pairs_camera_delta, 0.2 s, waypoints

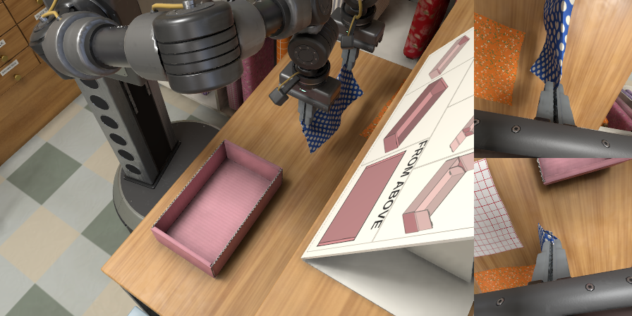R 146 -86 930, 7 55 83, -81 -45 37, 3. L 256 -218 1011, 8 55 83, -82 -44 37, 3. Base. Camera 887, -8 -56 -83

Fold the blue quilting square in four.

R: position x=-31 y=-21 z=+5 rotation rx=-0.5 ry=+0.3 rz=+0.0 grip=-2 | L: position x=-31 y=-21 z=+5 rotation rx=-0.2 ry=+0.5 rz=+0.5 grip=-1 | base forward=+0 left=+0 turn_left=+0.0
